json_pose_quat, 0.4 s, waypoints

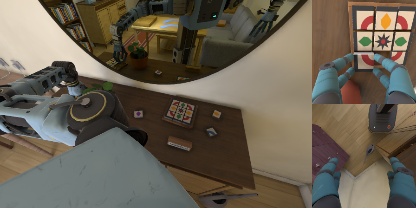R 363 -303 231, 0 0 -100, 0 100 0, 112, tips 19 -66 131, 19 66 131, -19 66 131, -19 -66 131. L -11 699 53, -3 7 -100, 54 84 4, 42, tips 19 29 131, 19 -30 131, -19 -29 131, -19 29 131. Base. Head 58 50. Camera 92 66 589, 34 54 -77, 85 -53 0
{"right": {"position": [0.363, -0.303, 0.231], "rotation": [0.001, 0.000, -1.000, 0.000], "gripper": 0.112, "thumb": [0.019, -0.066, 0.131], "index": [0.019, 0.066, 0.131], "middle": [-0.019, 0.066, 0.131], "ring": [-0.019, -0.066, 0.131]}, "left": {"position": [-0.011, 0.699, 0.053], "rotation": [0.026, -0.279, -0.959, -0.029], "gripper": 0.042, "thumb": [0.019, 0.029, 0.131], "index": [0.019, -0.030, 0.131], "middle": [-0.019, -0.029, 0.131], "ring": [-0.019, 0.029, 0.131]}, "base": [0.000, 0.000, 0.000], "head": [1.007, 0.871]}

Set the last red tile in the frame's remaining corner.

{"right": {"rotation": [0.001, 0.000, -1.000, -0.001]}, "left": {"position": [-0.010, 0.696, 0.054], "rotation": [0.026, -0.279, -0.959, -0.030], "gripper": 0.027, "thumb": [0.019, 0.018, 0.129], "index": [0.019, -0.013, 0.127], "middle": [-0.019, -0.013, 0.127], "ring": [-0.019, 0.013, 0.127]}, "head": [1.004, 0.871]}
